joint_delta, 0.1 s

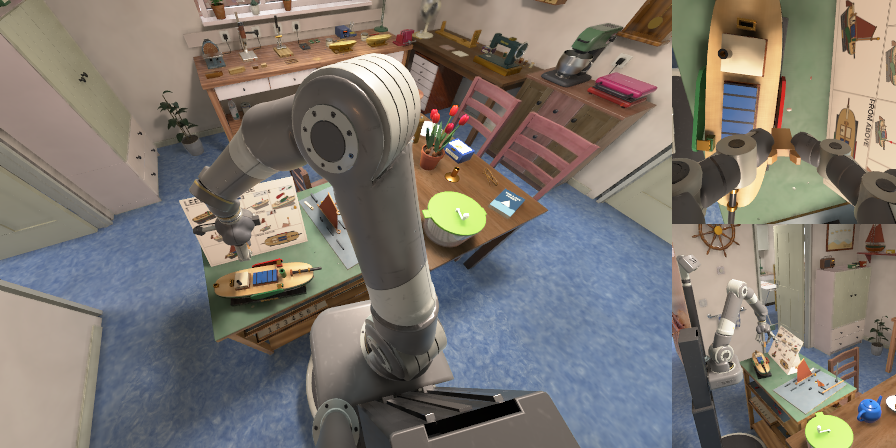R joints -22 21 25 114 -24 49 37, 421 353 232, 5 8 -100, 100 6 6, 11, tips 0 -20 175, 30 94 176, 0 15 178, -30 95 176. Torso joints 831. Camera 11 142 870, 56 -11 -82, -20 -98 0

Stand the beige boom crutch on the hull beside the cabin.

R423547483483476463613489t500510496i500500500m500483493r500500500
